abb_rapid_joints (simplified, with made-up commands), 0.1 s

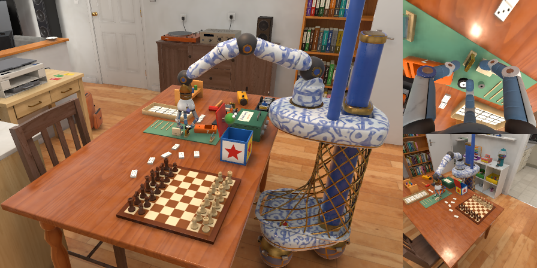R joints -27 64 -17 66 19 53 8, 623 182 67, 0 0 -100, 100 -1 0, 43, tips 0 -29 146, 26 15 146, -26 15 146. Torso joints 556. Base. Camera 59 1514 760, 30 -84 -46, -94 -34 0
MoveAbsJ [-26.9,63.6,-16.9,65.9,18.8,53.1,8.2], v10, fine, tool0;
g_MoveTo 43.2;
Set_thumb [0.0,-29.4,146.1];
Set_index [25.5,14.9,146.5];
Set_middle [-25.9,15.0,146.4];
Set_torso [556.3];
Set_base [0.0,0.0,0.0];

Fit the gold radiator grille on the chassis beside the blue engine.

MoveAbsJ [-26.9,64.6,-16.7,65.1,18.9,52.8,8.4], v40, fine, tool0;
g_MoveTo 34.8;
Set_thumb [0.0,-25.4,146.1];
Set_index [21.5,12.9,146.4];
Set_middle [-21.9,13.0,146.4];
